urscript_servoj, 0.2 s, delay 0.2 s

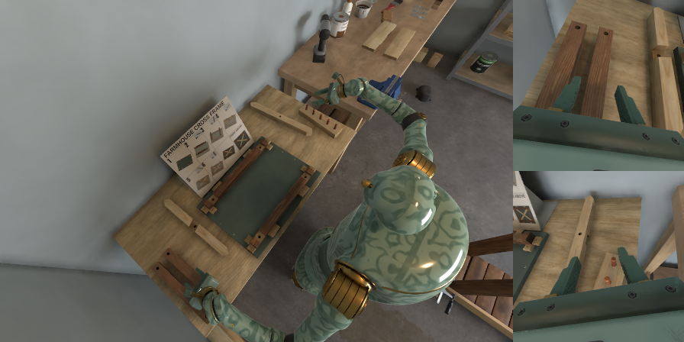R joints 24 71 -6 90 -103 55 -40, 578 -495 1001, 77 28 -57, 34 -94 1, 60. L joints 1 43 25 106 69 -68 -166, 507 524 913, 79 3 -61, 4 -100 0, 55. Torso joints 301. Base. Camera 249 355 1912, 31 -32 -89, -79 -61 -5
servoj([0.4138, 1.2312, -0.1107, 1.5653, -1.7997, 0.9532, -0.6920]) # right
rq_move(117) # right
servoj([0.0131, 0.7470, 0.4364, 1.8454, 1.1971, -1.1953, -2.9051]) # left
rq_move(127) # left
set_torso([0.301])
set_base([0.000, 0.000, 0.0000])

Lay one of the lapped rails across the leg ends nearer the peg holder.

servoj([0.4120, 1.2296, -0.1109, 1.5636, -1.7990, 0.9517, -0.6941]) # right
servoj([0.0403, 0.7916, 0.3013, 1.7191, 1.1563, -1.0075, -2.9650]) # left
set_torso([0.302])
set_base([0.000, 0.000, 0.0002])
